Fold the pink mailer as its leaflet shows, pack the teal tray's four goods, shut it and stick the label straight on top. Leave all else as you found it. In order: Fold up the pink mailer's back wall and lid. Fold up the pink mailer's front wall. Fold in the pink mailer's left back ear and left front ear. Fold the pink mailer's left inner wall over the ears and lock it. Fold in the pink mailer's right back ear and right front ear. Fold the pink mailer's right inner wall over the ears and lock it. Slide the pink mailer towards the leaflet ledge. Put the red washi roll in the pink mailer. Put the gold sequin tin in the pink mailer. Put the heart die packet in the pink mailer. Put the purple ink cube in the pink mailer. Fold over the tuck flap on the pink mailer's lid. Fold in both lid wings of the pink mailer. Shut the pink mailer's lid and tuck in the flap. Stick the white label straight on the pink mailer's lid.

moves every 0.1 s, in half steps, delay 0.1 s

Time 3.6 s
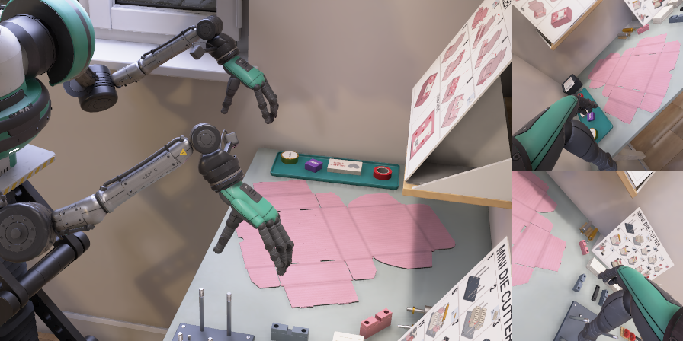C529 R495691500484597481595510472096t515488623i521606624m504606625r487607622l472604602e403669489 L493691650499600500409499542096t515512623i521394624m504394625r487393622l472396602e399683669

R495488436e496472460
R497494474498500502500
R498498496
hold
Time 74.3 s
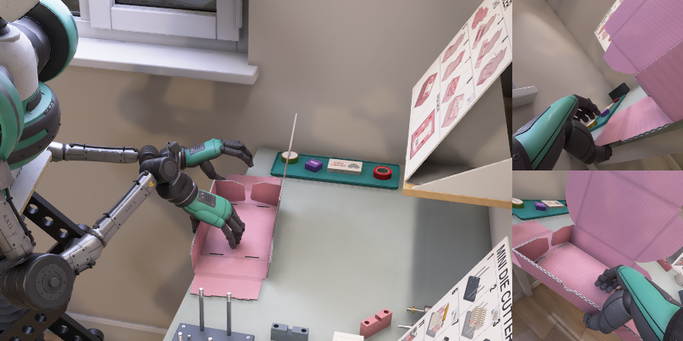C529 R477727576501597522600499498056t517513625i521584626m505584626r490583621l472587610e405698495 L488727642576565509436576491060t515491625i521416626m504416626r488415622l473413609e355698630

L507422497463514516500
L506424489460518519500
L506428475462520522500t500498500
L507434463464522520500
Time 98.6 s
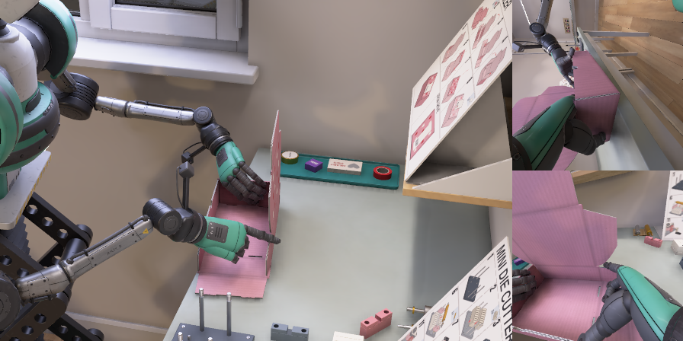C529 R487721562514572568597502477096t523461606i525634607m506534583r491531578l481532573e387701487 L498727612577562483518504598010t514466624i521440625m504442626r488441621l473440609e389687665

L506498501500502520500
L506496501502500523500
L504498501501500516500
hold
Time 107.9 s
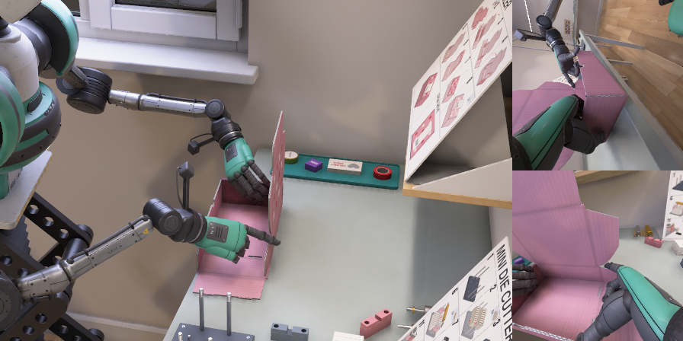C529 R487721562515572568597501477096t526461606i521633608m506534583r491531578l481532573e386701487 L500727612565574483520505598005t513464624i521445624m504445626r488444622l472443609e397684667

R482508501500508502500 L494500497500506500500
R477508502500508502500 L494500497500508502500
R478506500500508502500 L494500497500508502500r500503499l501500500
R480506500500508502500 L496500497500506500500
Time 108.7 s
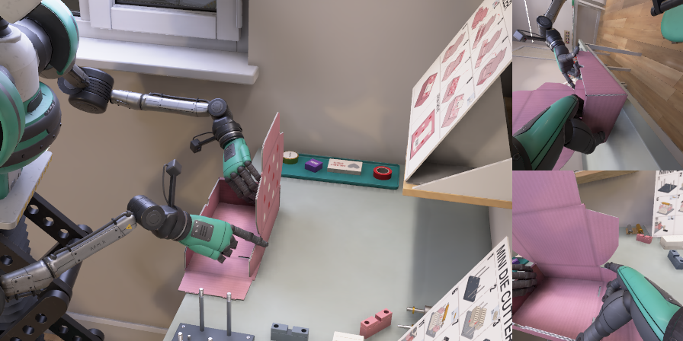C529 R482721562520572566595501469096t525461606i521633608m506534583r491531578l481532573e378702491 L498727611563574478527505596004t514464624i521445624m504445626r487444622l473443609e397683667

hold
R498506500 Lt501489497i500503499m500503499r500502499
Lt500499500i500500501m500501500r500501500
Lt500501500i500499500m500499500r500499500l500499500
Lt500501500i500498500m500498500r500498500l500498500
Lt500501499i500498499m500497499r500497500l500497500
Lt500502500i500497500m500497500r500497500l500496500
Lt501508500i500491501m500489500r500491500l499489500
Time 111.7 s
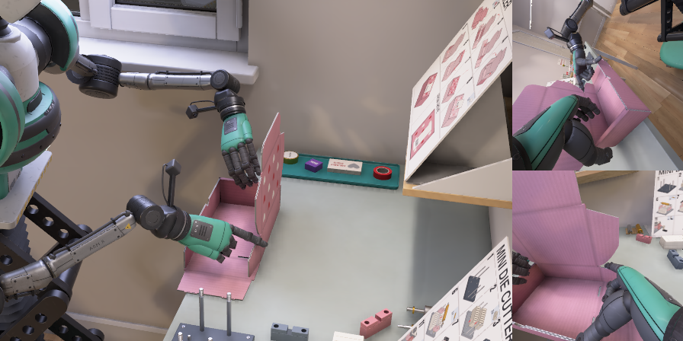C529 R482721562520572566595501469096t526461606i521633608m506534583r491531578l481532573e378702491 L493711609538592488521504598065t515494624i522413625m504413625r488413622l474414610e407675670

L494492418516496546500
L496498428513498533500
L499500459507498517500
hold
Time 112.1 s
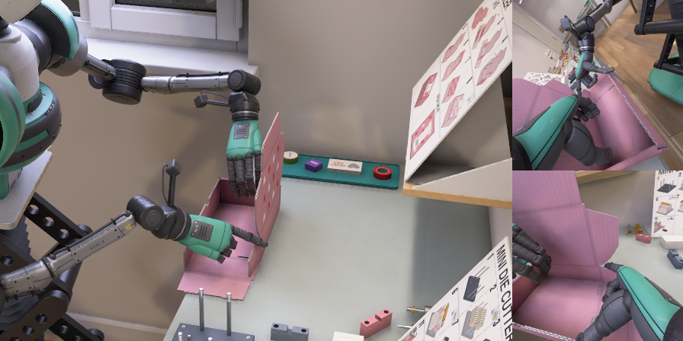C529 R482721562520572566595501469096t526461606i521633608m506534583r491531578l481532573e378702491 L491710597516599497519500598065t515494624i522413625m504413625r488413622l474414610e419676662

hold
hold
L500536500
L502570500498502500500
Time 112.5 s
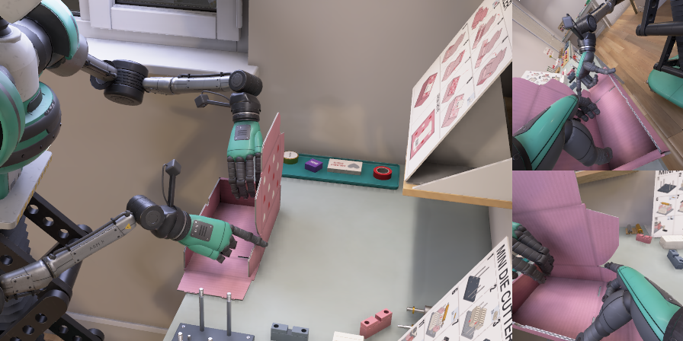C529 R482721562520572566595501469096t526461606i521633608m506534583r491531578l481532573e378702491 L491710597515599498519500598065t515494624i522413625m504413625r488413622l474414610e420676661

L500590500
L502582500
L500560500
L500536500
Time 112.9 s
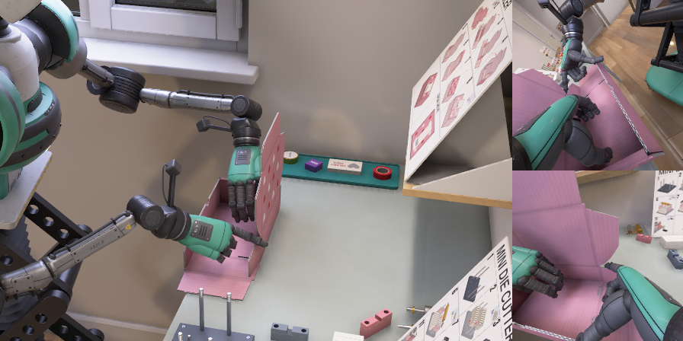C529 R482721562520572566595501469096t526461606i521633608m506534583r491531578l481532573e378702491 L491727597515599497519500598065t515494624i522413625m504413625r488413622l474414610e418679659

L500520500
L500516500
L500516502i499499500
Li499499501
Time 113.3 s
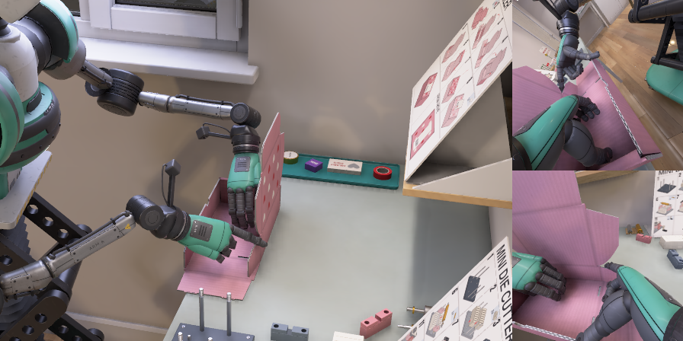C529 R481721562520572566595501469096t526461606i521633608m506534583r491531578l481532573e378702491 L491729597516599496520501598065t515494624i521414625m504413625r488413622l474414610e417681658

Li499498501
Lt501500501
hold
Rt501500500i501503497
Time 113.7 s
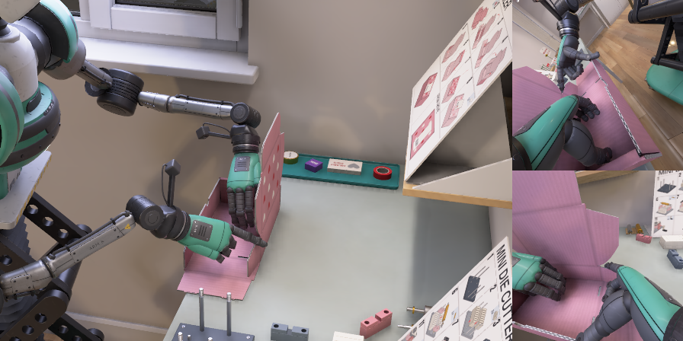C529 R481721562520572566595501469096t526461606i521633608m506534583r491531578l481532573e378702491 L491729597515599495520501598065t514493624i521414626m504413625r488413622l474414610e417681658

Rt500501500i502503497 Li500497500
Rt499500500i502503497
Ri501503496
Ri500504495
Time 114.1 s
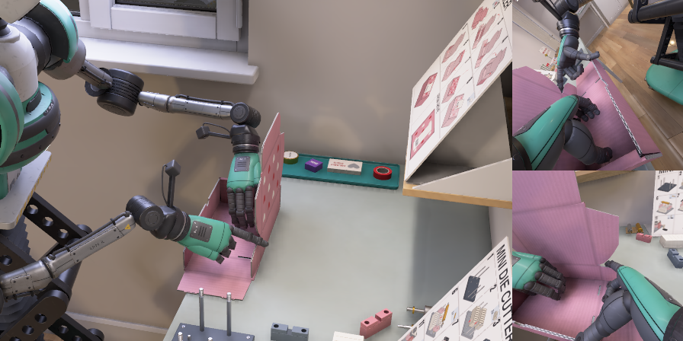C529 R481721562520572566595502469096t527461605i523637604m506534583r491531578l481532573e378702491 L491729597516599496520501598065t514493625i521414626m504413625r488413622l474414610e417681658

Ri500506493 Li500496500
Ri499503496 Lt502501500
Rt499500500i499501499
hold
Ri500499501 Li500496500
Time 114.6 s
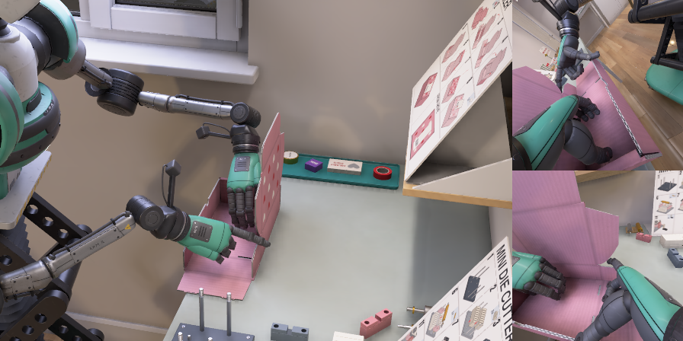C529 R481721562520572566595502469096t528461605i522642598m506534583r491531578l481532573e378702491 L491729597516599496520501598065t515493625i521414626m504413625r488413622l474414610e417681658

Ri500500501 Lt502502500
Li500495500
Ri500501499
R504500501500500500500
R512492500503498509500
R519480497505496517500
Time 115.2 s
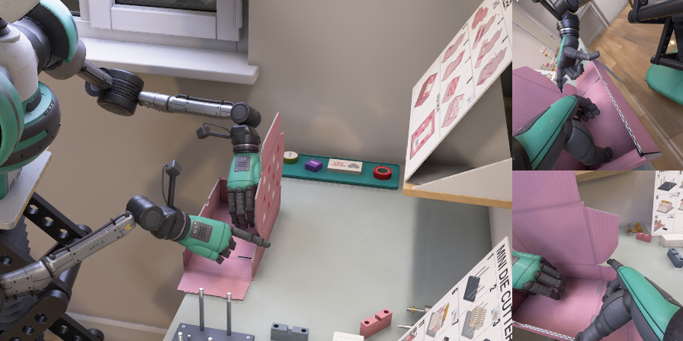C529 R481721562519572566595503469096t528461605i522642598m506534583r491531578l481532573e378702491 L491729597516599496520501598065t515493625i521414626m504413625r488413622l474414610e417681658

R512472478503498515500i501501499
R498470455i502501499 Lt502503500i500494500
R488470441502500502500i503500499
R486464441498500502500i503500500
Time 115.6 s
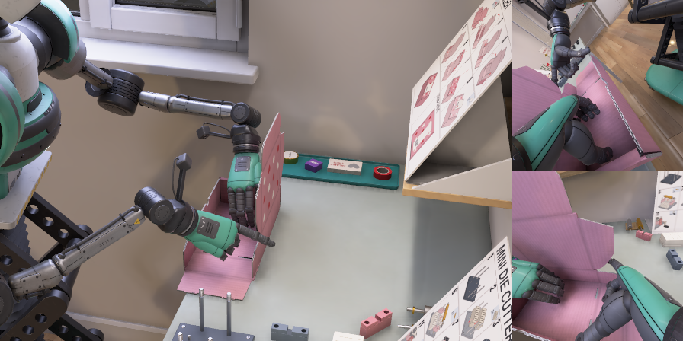C529 R482717558513572568595511471096t526461606i523643597m506534583r491531578l481532573e383702488 L491729597516599496520501598065t515493625i521413626m504413625r488413622l474413610e417681658

R488442451479502494500e507486463
R488424465462504487500
R493440483468504488500 Li500497499
R499474496 Li500498499
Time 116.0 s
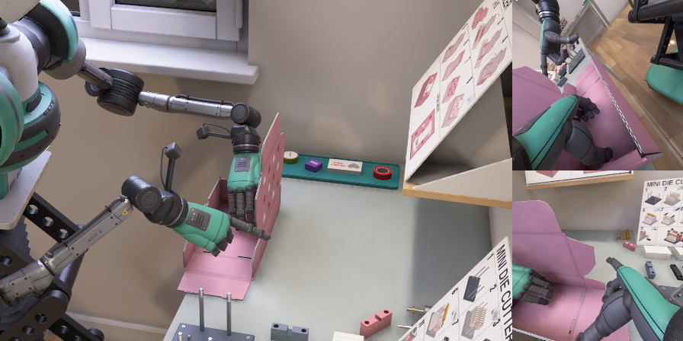C529 R479706547516579559595504468096t526461606i526643597m506534583r491531578l481532573e383699480 L491729596516599496520501598067t515494624i521410626m504413625r488413622l474413610e417681658

Li500499499
hold
R502500500 Li500500501
Rt499501501i500498502 Lt501502500i500501501
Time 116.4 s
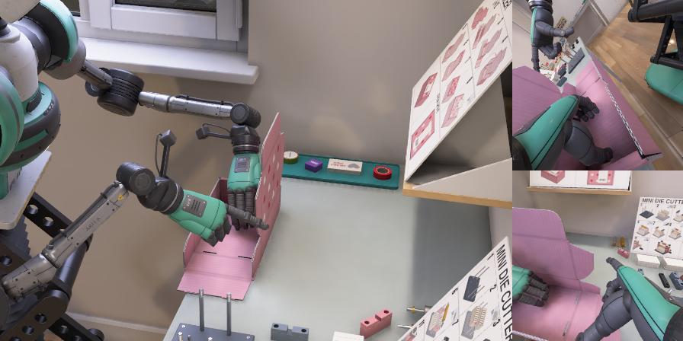C529 R479703546519583553594500467096t526461606i526643597m506534583r491531578l481532573e385699481 L491729596516599497520500598067t515494624i521410624m504413625r488413622l473413610e417681658

Rt497505505i499491510m500505510r499501505l501500501
Rt494513512i497482517m499524532r498510523l500503512
Rt493521515i496474520m499550540r496535541l495522532 Li500502501
Rt492519510i496474516m499563527r497563536l490553533
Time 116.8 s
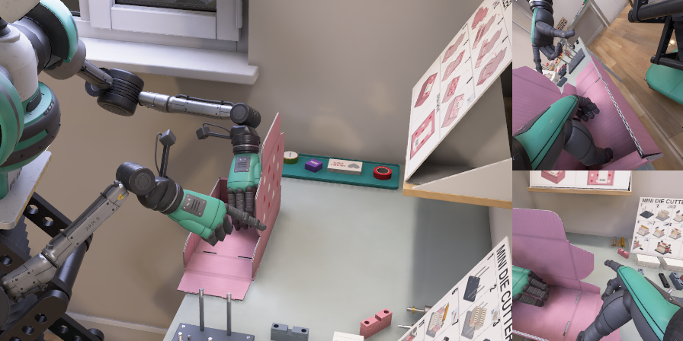C529 R479703546519583553595500467096t523467612i525634607m505541598r490533587l481532577e385699481 L491729596516599496520501598067t515494624i521411625m504413625r488413622l473413610e417681658

Rt495513506i498481510m500540510r499558518l491565513 Li500502500
Rm500523500r500538502l494544497
Rm500510499r500517498l501517495 Li500503500
Rr500507498l502505498 Lt501501500
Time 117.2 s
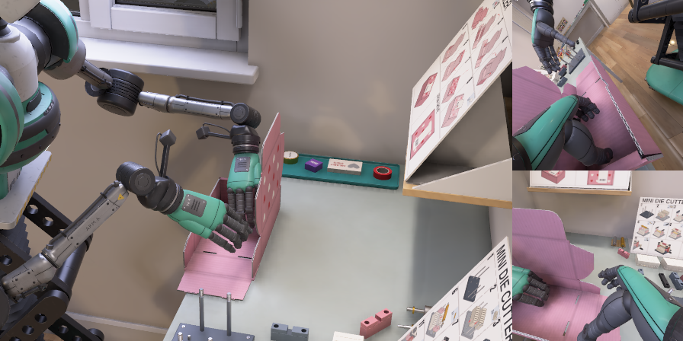C529 R479703546519583553595500467096t516487623i521607624m504600626r488600623l471597606e385699481 L491729596516599496520501598068t515495624i521411625m504413625r488413622l473413610e417681658

Rt500503501m500501500l501504498
R509524485489506504500t500511502i500494502m500493500r500495499l500499501 Li500504500
R517560460474516512500t500516501i500488501m500488500r500489500l500493503 Lt501500500
R539584452471518513500t499514501i500488501m500489500r500488500l501491504
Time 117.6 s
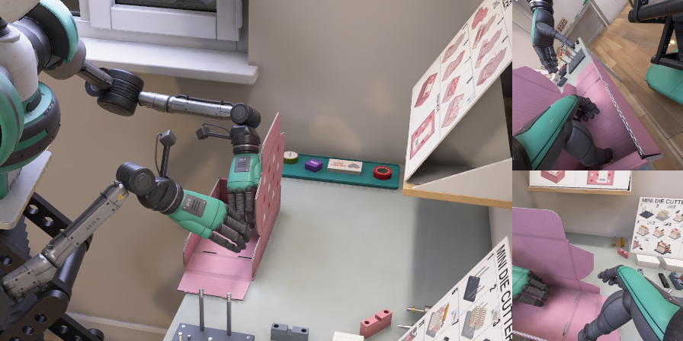C529 R479704545519584551594500466096t516492624i521604625m504604626r488605621l472603603e385699481 L491729596516599496520501598068t515495624i521411625m504413625r488413622l473413610e417681658

R563588462480512509500t499510500i500490499m500488500r500488500
R563570491491506503500t500505500i500490500m500489500r500489500l500494503 Li501505501
R541542519t500504500i500496500m500495500r500495500l500493502
R521520540t500500499i499500500m499500500r500497500 Lt501499500
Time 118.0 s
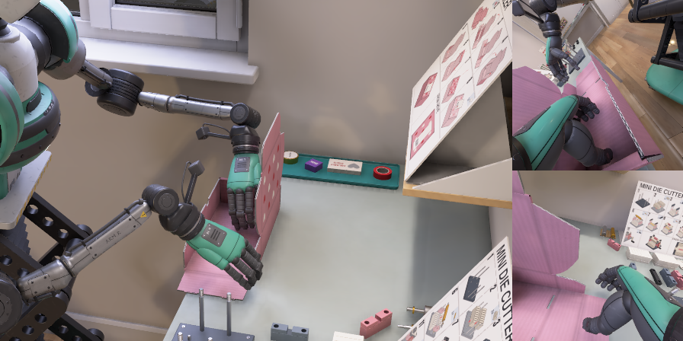C529 R489721538517591537591500458066t515507625i521588625m504588625r488588621l472593608e390699483 L491729596516599496520501598068t515495624i521411625m504413625r488413622l473413610e417681658

R514514547t500508500i500497500m500499500e521504528
R501512543t500501500i500498500m500498500 Lt501498501i500506501
R482506535t500506500i500497500m500497500r500499500
R462502530t500497500i500499500m500499500
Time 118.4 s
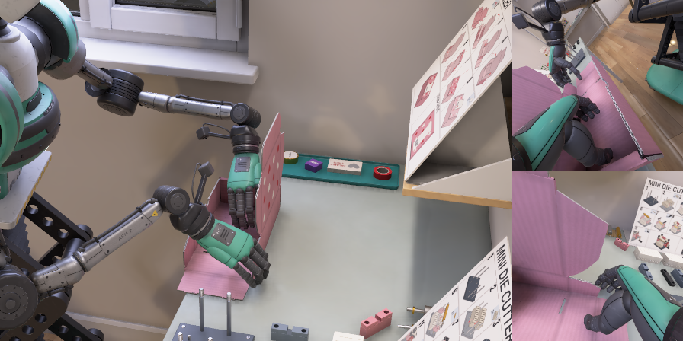C529 R491724547518591537591500458058t515512625i521585626m504585626r488585621l473587609e392701490 L491729596516599495520501598067t515495624i521411626m504413625r488413622l473413610e417681658

R454500529 Lt500497500i500501500
R453502534 Lt500493500i500502500m500501500
R460500542 Lt500487500i500505500m500503500
R473500548 Lt501484499i500507500m500504500
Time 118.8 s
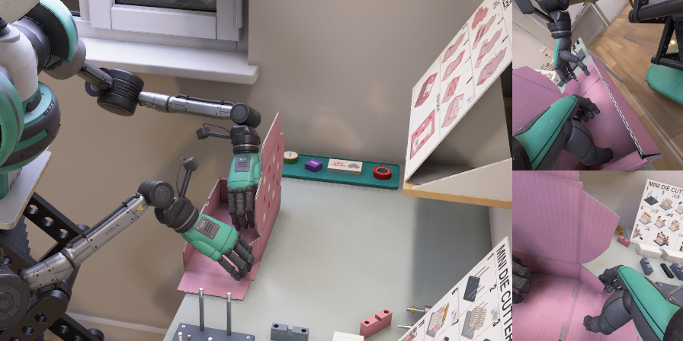C529 R483724552518591537590499457060t515510625i521586626m504585626r488585621l473587609e388702491 L491729596516599496519501598067t515494624i521411626m504413625r488413622l473413610e417681658

R485500550 Lt501487499i500507500m500502500
R496502548e519502522 Lt501492500
R505502543i500497500e528498515 Lt501499500m500498500
R507502530 Lt501502500i500505500
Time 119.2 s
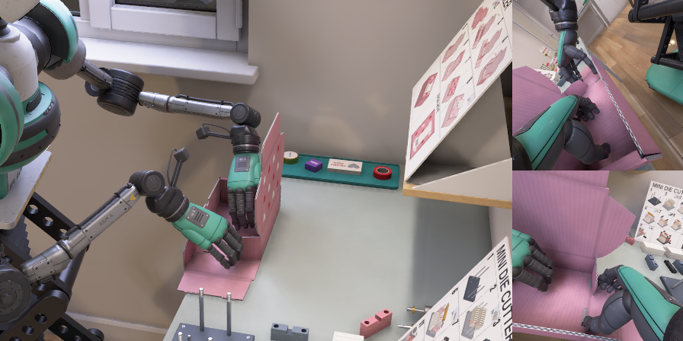C529 R479724562518591537590499457060t515510625i521585626m504585626r488585621l473587609e390703497 L491729596516599496520501598058t514486624i521411625m504416625r488413622l473413610e417681658

R505500515 Lt501503500i500504500m500498500
R500500488 Lt501503500i500503500
R499500459 Lt501504500m500499500
R491496434i501500499
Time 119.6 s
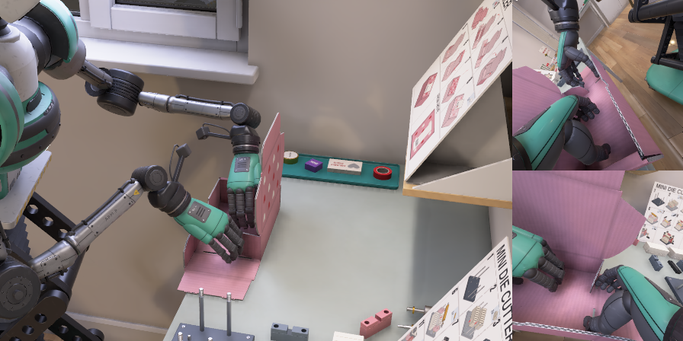C529 R479724563518591537590499457059t515509625i521583626m504585626r488585621l473587609e389702495 L491729596516599496520501598059t514487624i521412625m504414625r488413622l473412610e417681658

R480488419 Lt501505501
R466486415500502500500i500501500 Li500502501
R458492417500506502500e446480428
R447500442500508502500 Li500501500m500499500
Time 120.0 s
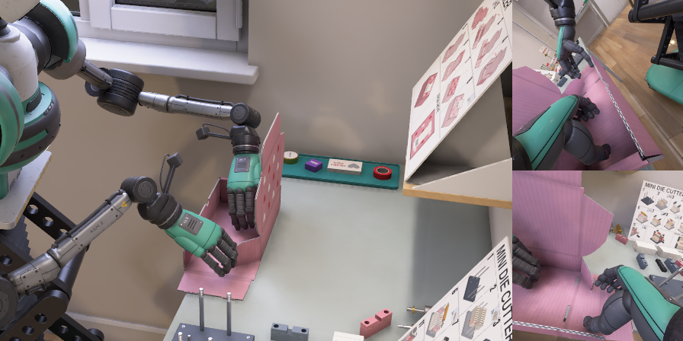C529 R475722549518591537590499457059t515509625i521583625m504585626r488585621l473587609e383701486 L491729596516599496520501598060t514488624i521412625m504414625r488413622l473412610e417681658

R435508476
R450512520500504500500 Lt501505500
R487512551
R523508553
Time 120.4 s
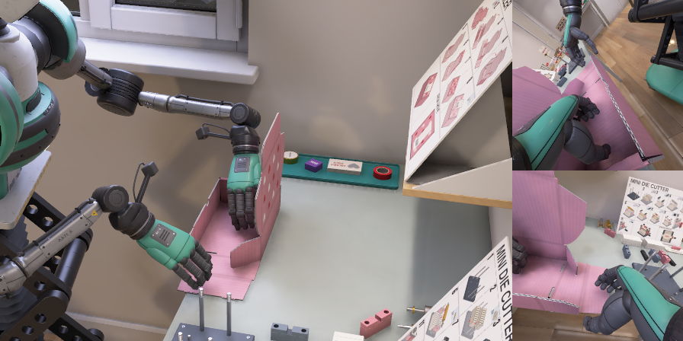C529 R464723543519591536589500453060t515509625i521584625m504585626r488585621l473587609e372698479 L491729596516599496520500598060t514488624i521412625m504413625r488413622l473412610e417681658

R545504532
R553500511i500501500
R557498502500498500500e547504510
R558500506500492500500
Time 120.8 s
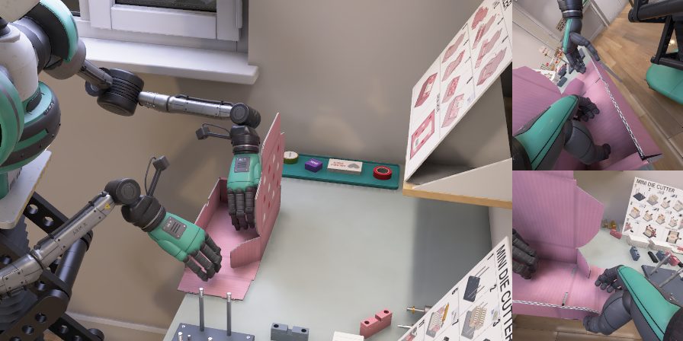C529 R472724550519591536588500453061t514509625i521584625m504585626r488585621l473587609e381701487 L491729596516599496520501598060t514488624i521412625m504413625r488413622l473412610e417681658

R558500516500484500500
R546498537502474490500t501502500
R531498554504462476500
R519498566504464474500t502502500
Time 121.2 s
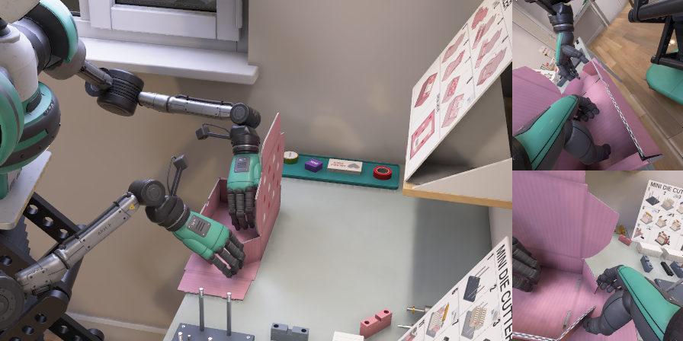C529 R481724555518590539594496465061t514509624i521585625m504585626r488585621l473587609e388701487 L491729596516599496520501598060t514488624i521412625m504413625r488413622l473412610e417681658

R518500570503480484500t502501500
R516498558
R511500532i501499500
Ri501500500
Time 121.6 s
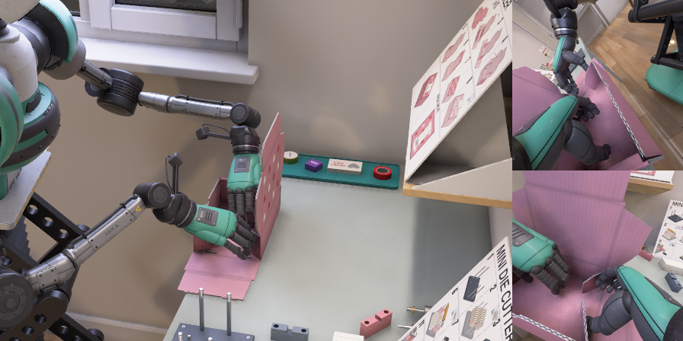C529 R484723566521588543597487478060t514510624i521584625m504585626r488585621l473587609e391701491 L491729596516599496520501598060t514488624i521412625m504413625r488413622l473412610e417681658

Rt502500500
hold
hold
Rt502499500
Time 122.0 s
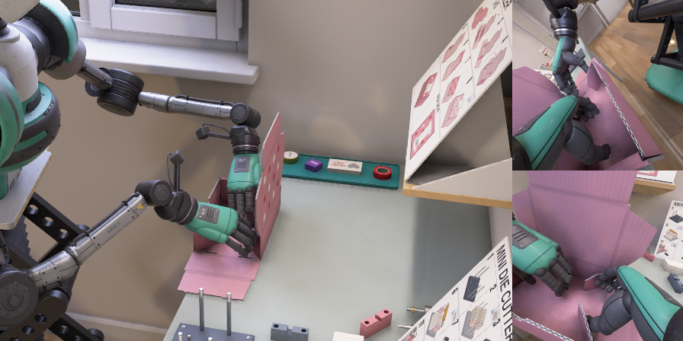C529 R485723567521588543597487478059t515511624i521584625m504585626r488585621l473587609e391701492 L491729596516599496520501598060t514488624i521412625m504413625r488413622l473412610e417681658

R504502501
R506502501
Rt501498500i500502500
R504502503
hold
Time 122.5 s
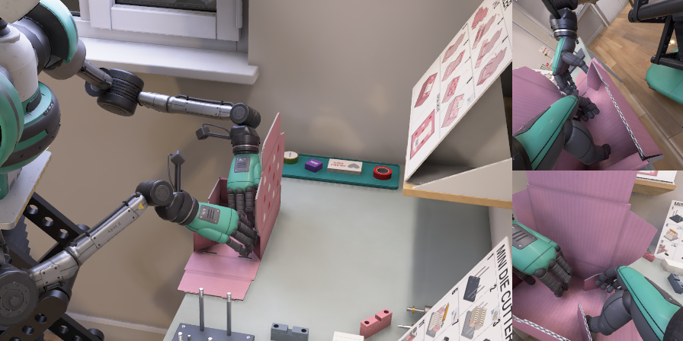C529 R485723567521588543597487478059t516510624i521583625m504585626r488585621l473587609e391701492 L491729596516599496520501598060t514488624i521412625m504413625r488413622l473412610e417681658

Ri499502500
Rt500497500i499504500m500502499r500502500l500501500
R503502507t500490500i499510500m500507500r500507500l500506499
R506502513t500483499i500517499m500512500r500512500l500510497
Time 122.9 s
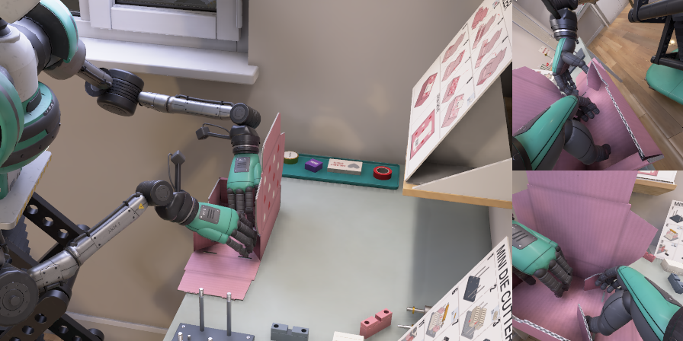C529 R485723567521588543597487478062t516509624i520585625m504586625r488586621l472588609e392701492 L491729596516599496520501598060t514488624i521412625m504413625r488413622l473412610e417681658

R507500517t500481498i500516499m500512500r500511500l500510496
R507500519t500484498i501514498m500510500r500508500
R507500519t501489498i501502500m500508499
R507500517t501495499i501498501m501506500r500501500
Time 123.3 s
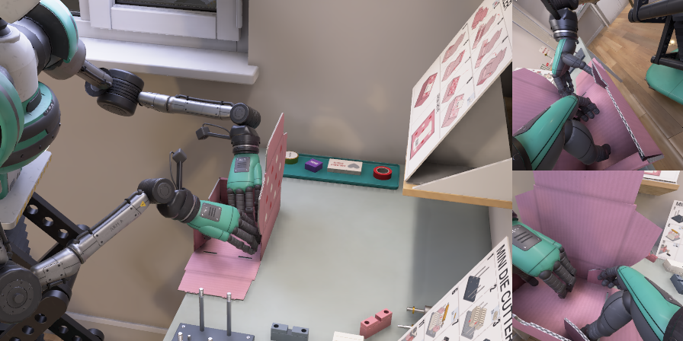C529 R486723570522588543597487477095t515490623i520603625m504597626r488599622l472599605e392702494 L491729596516599496520501598060t514488624i520412625m504413625r488413622l473412610e417681658

R507500517t501500500m501503500
R505500519t501509503i500496501m501500500e511498508
Rt501515504i500494502m501497500
Rt501519504i499492502m501496500
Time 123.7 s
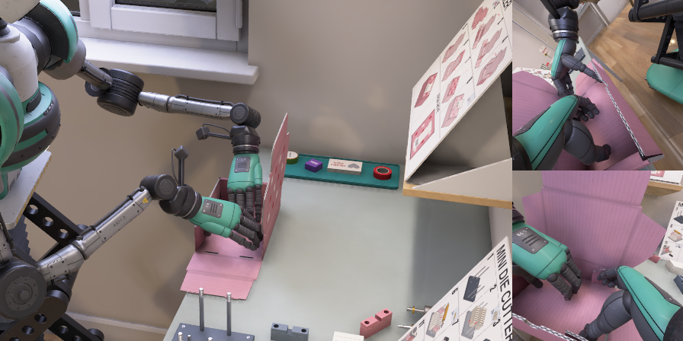C529 R486723573522588543597487477094t515490624i521600626m504599626r488600622l472600605e394702497 L491729596516599496519501598061t514488624i520412625m504413625r488413622l473412610e417681658

Rm500497500
Rt500508500i500496500
R504502503t500502500i500499500
Rt500499499i500501499m500501500
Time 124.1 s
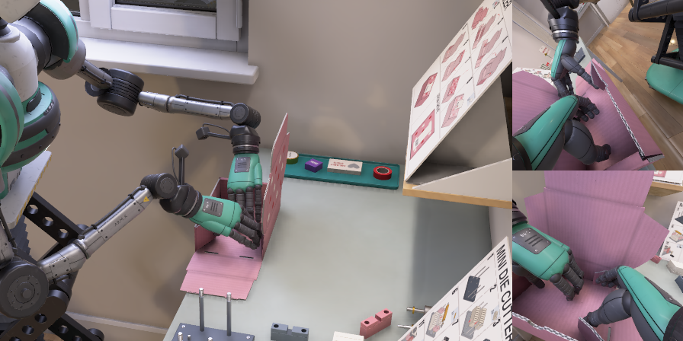C529 R486723573522588543597487477067t515511627i521592628m504594626r488600622l472600605e394702497 L491729596516599496519501598060t514488624i520412625m504413625r488413622l473412610e417681658

Rt500495499i500502499m500502500
Rt500493499i500503499m500503500
Rt500492499i500503499
Rt500492499i500503500m500503500
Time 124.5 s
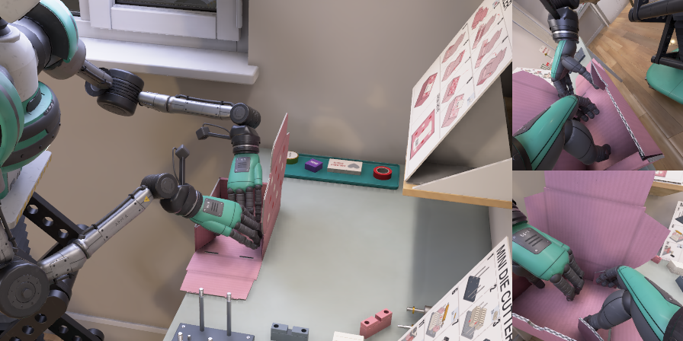C529 R487723574522588543597487477073t515507627i521594627m504595626r488600622l472600605e395702497 L491729596516599496519501598060t514488624i520412625m504413625r488413622l473412610e417681658

R502500500t500493499i500503500
hold
Rt500496499i500501499m500503499
hold
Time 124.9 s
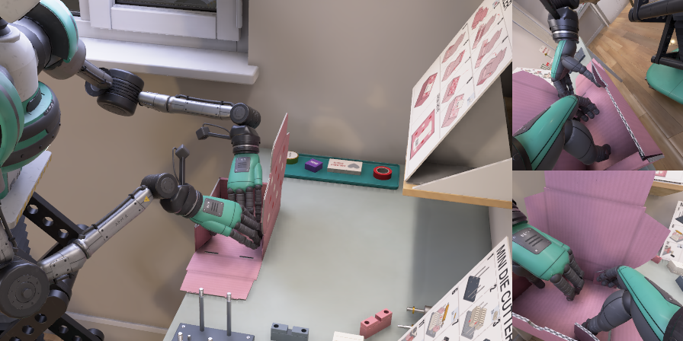C529 R487723574521588543597487477083t515499626i521598626m504596626r488600622l472600605e395702497 L491729596516599496519501598060t514488624i520412625m504413625r488413622l473412610e417681658

hold
hold
hold
Rt500498500
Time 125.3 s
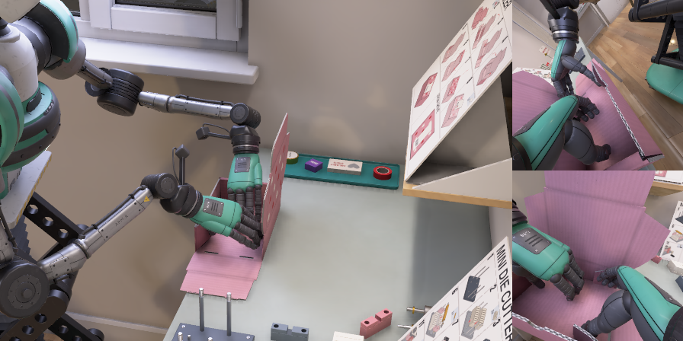C529 R487723574521588543597487477085t515498625i521598625m504597625r488600622l472600605e394702497 L491729596516599496519501598060t514488624i520412625m504413625r488413622l473412610e417681658

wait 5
Ri500501500
hold
hold
Rt500498499
hold
hold
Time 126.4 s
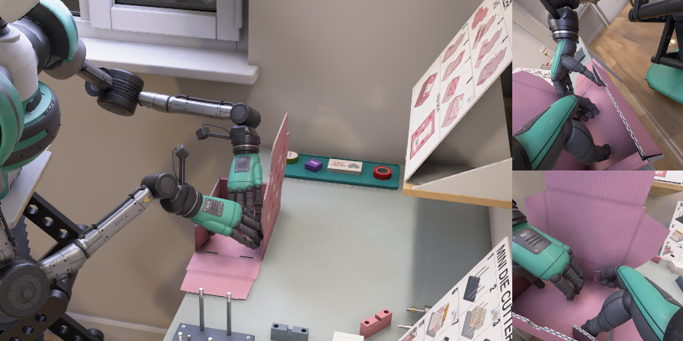C529 R487723574522588543597487477086t515497625i521599625m504597625r488600622l472600605e394702497 L491729596516599496519501598060t514488624i520412625m504413625r488413622l473412610e417681658

R502498500
R498474498
R495444495
R488430488
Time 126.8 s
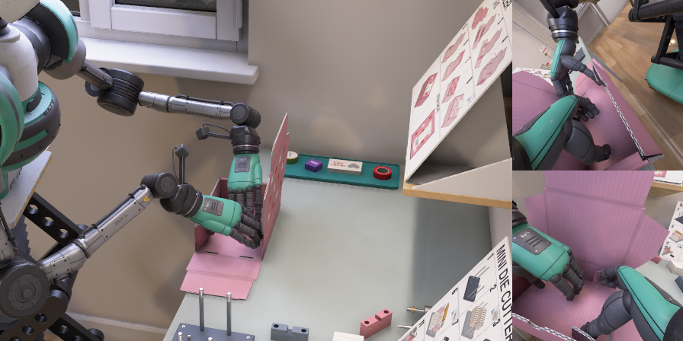C529 R486722573521588543597487477088t515496625i521599625m504598625r488600622l472600605e395702497 L491729596516599496519501598061t514488624i520412625m504413625r488413622l473412610e417681658

R479432482
R470438474t500498500
R466442472e494498475
R477464480
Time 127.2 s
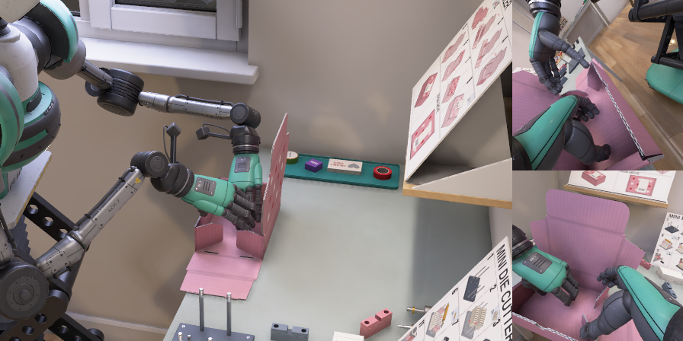C529 R482708570522588543597487477089t515495624i521599625m504599625r488600622l472600605e394701495 L491729596516599496519501598060t514488624i520412625m504413625r488413622l473412610e417681658

R491486492
hold
hold
hold
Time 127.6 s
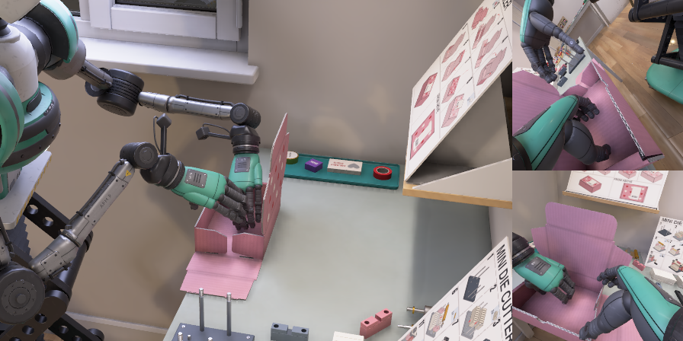C529 R479703567522588543597487477090t515494624i521599625m504599625r488600622l472600605e394701492 L491729596516599496519501598061t514488624i520412625m504413625r488413622l473412610e417681658

hold
R480514474484512489500t500501500i500498500m500498500r500499500l500499501
R457528446466524476500t500507500i500493500m500492500r500493500l500494503
R441536429457530468500t500511500i500488500m500487500r500488500l500491504
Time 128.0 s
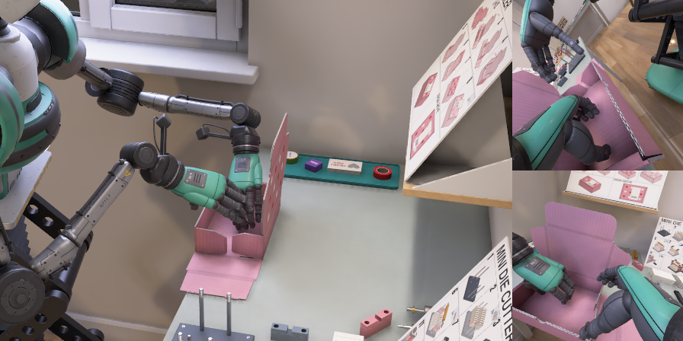C529 R477705563527589536595481474088t515495625i521597626m504598625r488599622l472599605e389701490 L491729596516599496519501598061t514488624i520412625m504413625r488413622l473412610e417681658

R441534429455530466500t500510500i500489500m500489500r500488500l500491503
R443536429455530468500t500508500i500496500m500495500r500495500l500496502e443490464
R447540432455530468500t500503500i500497500m500498500r500497500l500496500e455490470
R457554444459528468500t500503500m500499500e469494482
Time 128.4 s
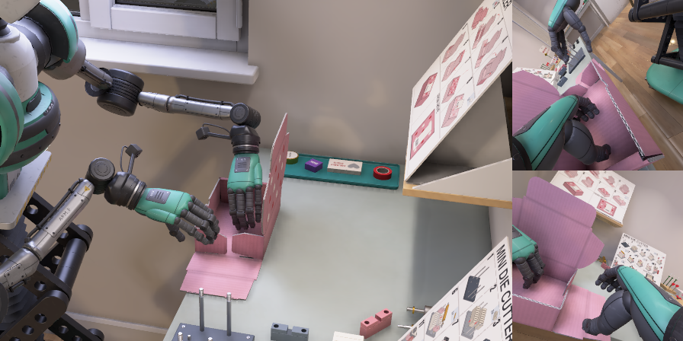C529 R466711547552586501581452465064t515507625i521586626m504586625r488587622l472589609e377700482 L491729596516599496519501598061t514488624i520412625m504413625r488413622l473412610e417681658

R469570458463526469500l500498500e480500500
R482588473466522472500t501511500i500494500m500496500
R497592483470518474500t501500500i500499500m500499500
R524566488480510484500t500498500i500501500
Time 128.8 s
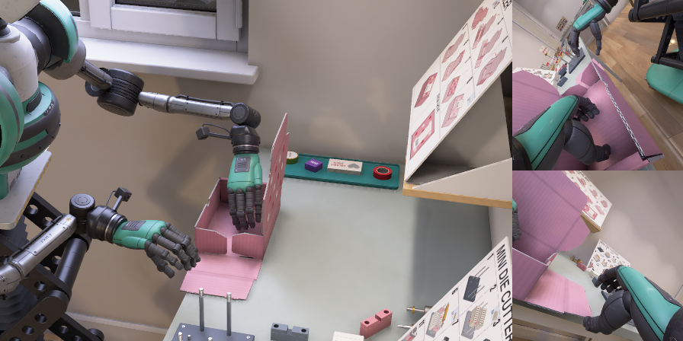C529 R461723539565572474564431467057t515511625i521583626m504584625r488585622l472587609e374700483 L491729596516599496519501598061t514488624i520412625m504413625r488413622l473412610e417681658

R551528489
R544494490m500501500
R521480496500500500500
R502480502
